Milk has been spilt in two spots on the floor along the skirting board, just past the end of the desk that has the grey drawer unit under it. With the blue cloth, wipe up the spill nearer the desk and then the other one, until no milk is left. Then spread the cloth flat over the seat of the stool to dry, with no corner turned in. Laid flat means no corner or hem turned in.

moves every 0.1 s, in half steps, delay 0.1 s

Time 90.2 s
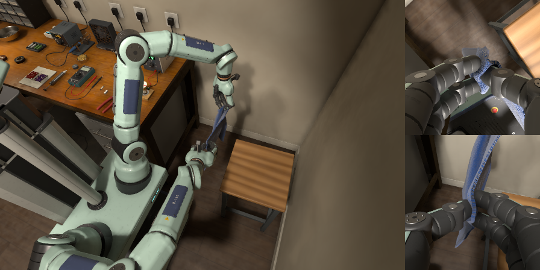C556 R499717379520557579598496478000t500491677i515508678m485508679e457645246 L519712436500600500558500419000t500520674i515502676m485501676e442609409

hold
hold
hold
hold
hold
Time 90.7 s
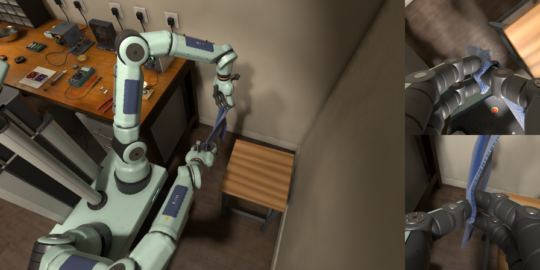C556 R499717379520557579598496478000t500491677i515508678m485508679e457645246 L519712436500600500558500419000t500520674i515502676m485501676e442609409

hold
hold
hold
hold
hold
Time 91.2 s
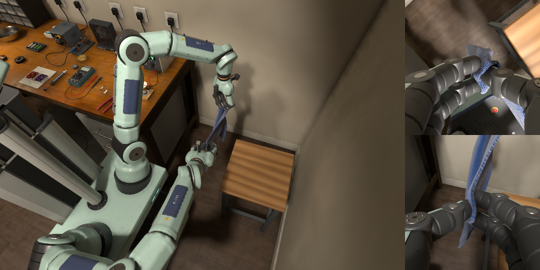C556 R499717379520557579598496478000t500491677i515508678m485508679e457645246 L519712436500600500558500419000t500520674i515502676m485501676e442609409

hold
hold
hold
hold
hold
